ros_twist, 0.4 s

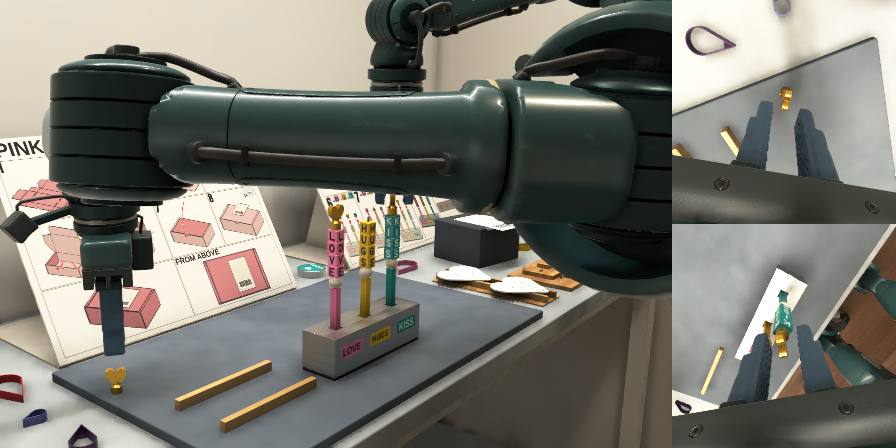R 421 -45 206, 0 0 -100, -75 -66 0, 24. L 556 272 76, 1 -1 -100, 83 -56 1, 21. Base. Camera -101 686 370, 63 -75 -22, -76 -65 1

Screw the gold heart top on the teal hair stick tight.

right_twist: {linear: {x: 0.001, y: 0.003, z: 0.000}, angular: {x: 0.00, y: 0.00, z: 2.05}}
right_gripper: {position: 0.029}
left_twist: {linear: {x: 0.000, y: 0.000, z: 0.000}, angular: {x: 0.00, y: 0.00, z: 0.00}}
left_gripper: {position: 0.021}
cmd_vel: {linear: {x: 0.000, y: 0.000}, angular: {z: 0.000}}
